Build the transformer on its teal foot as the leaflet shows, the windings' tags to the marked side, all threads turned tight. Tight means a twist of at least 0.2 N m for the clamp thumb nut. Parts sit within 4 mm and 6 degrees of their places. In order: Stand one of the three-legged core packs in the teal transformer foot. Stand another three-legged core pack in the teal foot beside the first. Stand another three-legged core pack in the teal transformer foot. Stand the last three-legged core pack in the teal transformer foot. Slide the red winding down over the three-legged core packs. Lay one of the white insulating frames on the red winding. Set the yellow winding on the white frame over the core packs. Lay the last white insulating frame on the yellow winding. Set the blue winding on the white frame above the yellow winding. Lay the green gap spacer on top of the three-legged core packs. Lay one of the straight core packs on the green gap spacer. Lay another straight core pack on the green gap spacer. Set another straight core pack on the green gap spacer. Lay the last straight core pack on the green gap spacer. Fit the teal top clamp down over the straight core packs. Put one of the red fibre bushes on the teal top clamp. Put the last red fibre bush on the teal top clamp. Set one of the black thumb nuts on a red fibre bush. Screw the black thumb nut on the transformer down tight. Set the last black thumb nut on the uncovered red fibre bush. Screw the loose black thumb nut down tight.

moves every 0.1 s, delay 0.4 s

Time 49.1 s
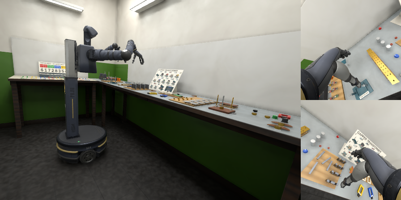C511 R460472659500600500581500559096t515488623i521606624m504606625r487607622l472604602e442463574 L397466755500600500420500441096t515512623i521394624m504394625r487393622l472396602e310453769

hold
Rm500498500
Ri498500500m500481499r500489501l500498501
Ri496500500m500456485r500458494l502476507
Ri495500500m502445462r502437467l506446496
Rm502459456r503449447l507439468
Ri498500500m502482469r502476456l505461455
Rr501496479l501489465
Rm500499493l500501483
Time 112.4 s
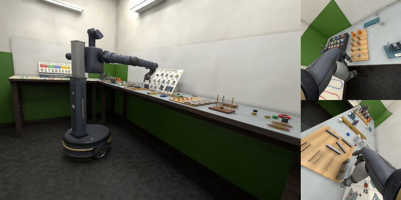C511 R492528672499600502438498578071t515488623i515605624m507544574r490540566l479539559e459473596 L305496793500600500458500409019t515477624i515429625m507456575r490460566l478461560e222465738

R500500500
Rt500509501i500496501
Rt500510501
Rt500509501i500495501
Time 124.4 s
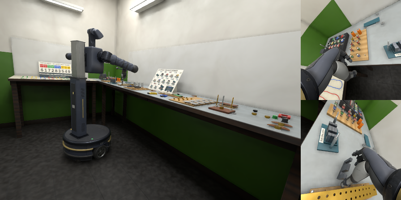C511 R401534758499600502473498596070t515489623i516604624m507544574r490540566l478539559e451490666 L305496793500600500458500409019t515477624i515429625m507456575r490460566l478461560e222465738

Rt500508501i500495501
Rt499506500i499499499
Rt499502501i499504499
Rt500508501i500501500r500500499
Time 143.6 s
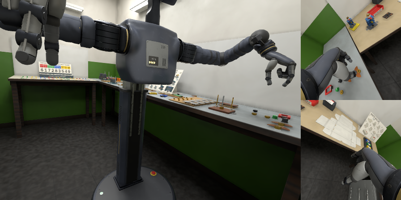C511 R466494292500600500540500408061t515494625i515597626m506543574r490541566l479539560e385464348 L634496396500600500436500577019t515477624i515429625m507456575r490460566l478461560e620464494

B514500501
hold
hold
hold
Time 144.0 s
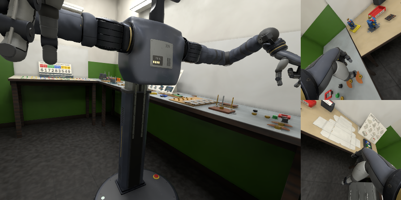C511 R474495279500600500540500408061t515494625i515597626m506543574r490541566l479539560e392464336 L642497383499600500436499577019t515477624i515429625m507456575r490460566l478461560e628464483

hold
hold
hold
hold
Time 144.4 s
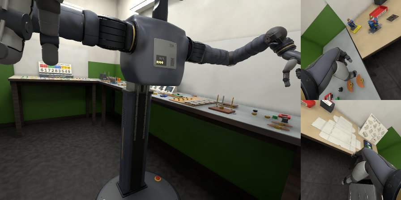C511 R473493281500600499540499409061t515494625i515597626m506543574r490541566l479539560e392464336 L641496385500600499436500577019t515477624i515429625m507456575r490460566l478461560e628464483

hold
hold
hold
Lt500504501i500495501m499500504r500500501
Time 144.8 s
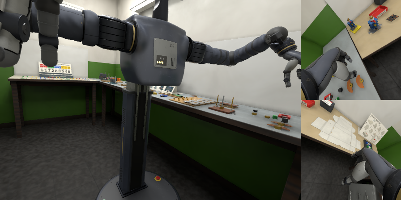C511 R474494280500600500540500408061t515494625i515597626m506543574r490541566l479539560e392464336 L642496384500600500436500577019t515477624i515429625m507456575r490460566l478461560e628464482

Lt500515502i500484502m499495522r499501513l501502505
Lt500526501i503474501m497472544r498489539l501501525
Lt500529498i505472498m497449544r497453553l497475546
Lt500521497i506481497m498449527r498436540l492441538
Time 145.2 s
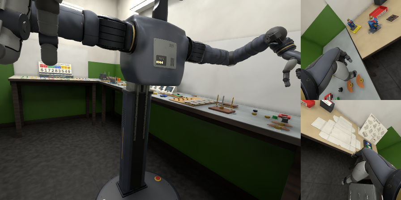C511 R474494280500600500540500408061t515494625i515597626m506543574r490541566l479539560e392464336 L642496384500600500436500577020t515477624i515429625m507456575r490460566l478461560e628464482

Lt500511497m501463507r499451516l492437516
Lm501482500r500473500
Li500499500r500489498l500485494
Ll501495497
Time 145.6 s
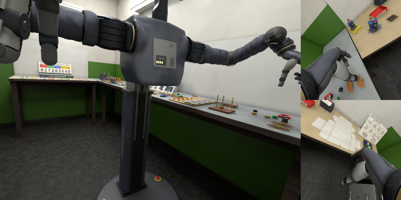C511 R474494280500600500540500408061t515494625i515597626m506543574r490541566l479539560e392464336 L642496384500600500436500577089t515508624i520397625m503412626r487421622l476438607e628464482

hold
Ll500499499
L502500502500499500500
L506500506500496500500l500500501
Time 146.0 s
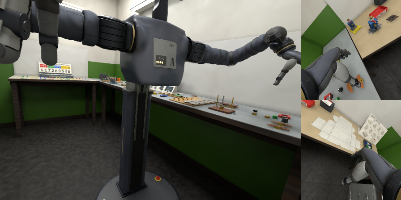C511 R474494280500600500540500408061t515494625i515597626m506543574r490541566l479539560e392464336 L642496384500600500436500577096t515512623i521394624m504394626r487395622l472397603e628464482

L512500512500491500500l500499500
L520500519500485500500
L530500528500479500500
L538500536500473500500
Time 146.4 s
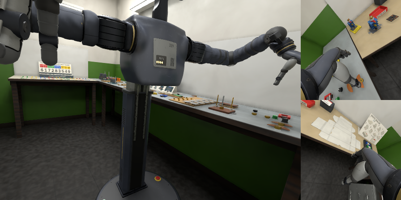C511 R474494280500600500540500408061t515494625i515597626m506543574r490541566l479539560e392464336 L643496385500600500434500575096t515512623i521395625m504394626r487393621l472395602e627464483

L543500542500469500500
L546500544500466500500
L547501544501466499500
L547501544501466499500
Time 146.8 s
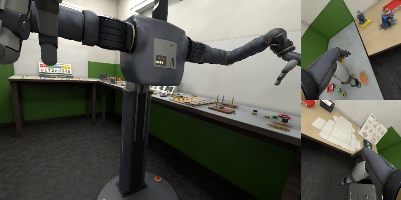C511 R474494280500600500540500408061t515494625i515597626m506543574r490541566l479539560e392464336 L655496396500600499415500552096t515512623i521395625m504394626r487393621l472395602e624462489

L547500545501466500500
L547500545500465500500
L547501544501466499500
L547503543501466499500
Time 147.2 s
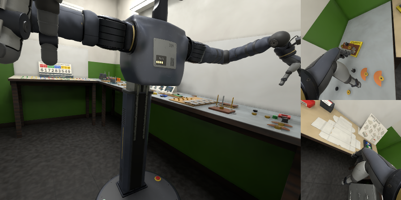C511 R474494280500600500540500408061t515494625i515597626m506543574r490541566l479539560e392464336 L675497415500600499400500505096t515512623i521395625m504394626r487393621l472395602e622461492

L543511539501469499500
L535524532501475500500
L524537522501483500500
L513547511501490499500
